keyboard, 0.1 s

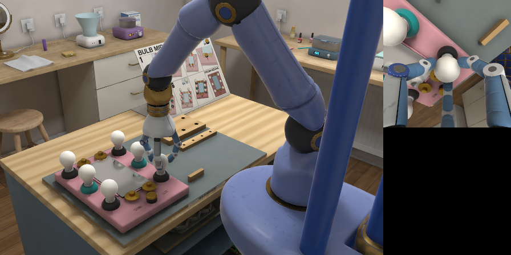R -82 596 947, 0 100 0, 83 0 -56, 38, tips 0 -28 146, 25 13 146, -21 14 146. Base. Camera 696, 0 46 89, 100 -1 0

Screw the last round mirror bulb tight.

> x13 thumb 0 -4 1 index 5 2 1 middle -4 3 1
